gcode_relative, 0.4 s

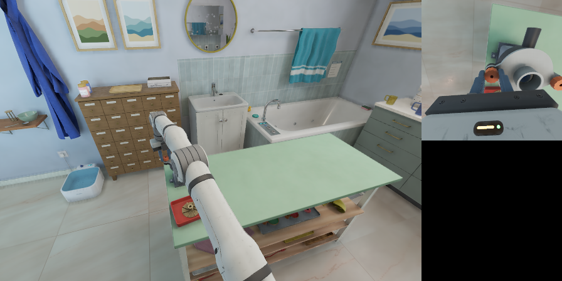R 783 207 997, 0 -1 -100, 31 -95 0, 29. Camera 11 131 1598, 81 -17 -55, -21 -98 0

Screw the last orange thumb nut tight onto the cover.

G91 G1 X-0.4 Y0.1 Z0.0 A0.1 B-0.2 C-40.8 S20.7
